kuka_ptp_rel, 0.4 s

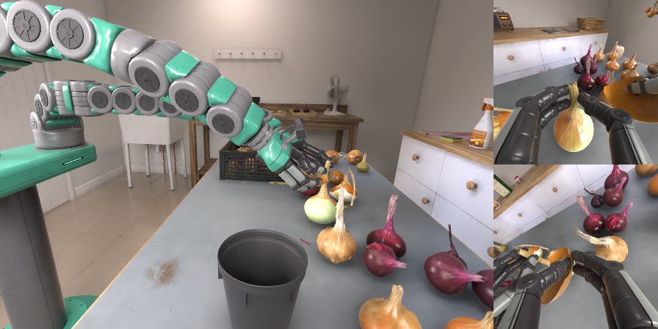R joints 5 22 -4 11 33 8 85, 1002 -156 151, 74 20 -64, -11 -90 -42, 0, tips 0 -11 144, 12 1 145, -12 2 145. L joints -28 30 15 2 63 13 17, 1043 -48 150, 75 -54 -37, -59 -81 0, 8, tips 0 10 145, 12 -15 147, -12 -14 146. Camera 915 -699 347, -11 95 -29, 99 12 2

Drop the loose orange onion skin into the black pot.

R: PTP_REL {A1 2.91, A2 -1.60, A3 0.77, A4 -0.40, A5 -10.16, A6 3.81, A7 2.60}
R: GRIP(0.2)
R: SET_index({index_x 0.0, index_y -1.1, index_z -0.1})
L: GRIP(0.0)
